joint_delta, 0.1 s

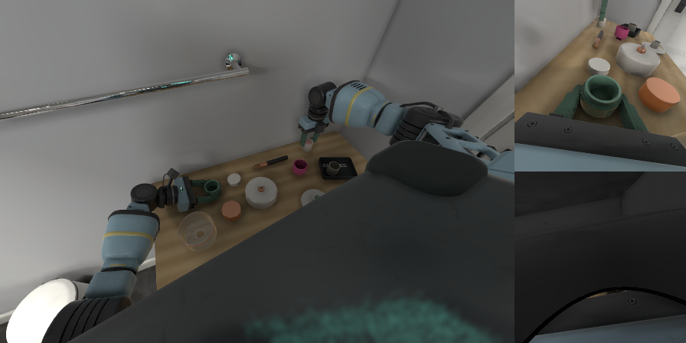R joints 78 56 -67 62 77 -80 9, 530 -519 45, 0 0 -100, -9 -100 0, 51. L joints 55 -3 -27 48 82 -71 90, 529 -75 14, -7 -92 -39, -100 8 0, 61. Torso joints 470. Base. Head -30 52. Camera 136 -38 581, 53 -31 -79, -50 -86 0

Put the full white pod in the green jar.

R498497500496499503499497 L500500500500500500500490 B500500500
